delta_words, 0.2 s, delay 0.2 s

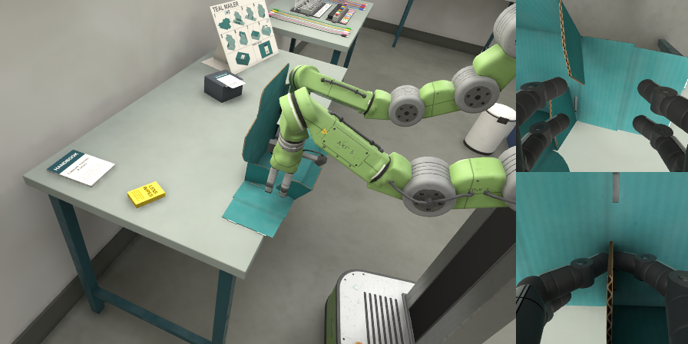R 191 688 991, -4 99 10, -38 7 -92, 0, tips 19 1 140, 18 15 144, -18 75 146, -18 -38 146. L 140 589 666, 3 97 23, -29 23 -93, 60, tips 18 38 146, 18 -38 147, -18 -38 147, -18 38 147. Base. Camera 1506, 9 65 76, 99 -13 0

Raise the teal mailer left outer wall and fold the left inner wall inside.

R right 4 down 21 near 1 tipaway 3 tipright 3t500510494i500485495m500489505r500499500 L left 7 down 47 near 114 tipaway 15 ccw 4 tipright 6 open 1t500500500i500500500m500500500r500500500 B500500500
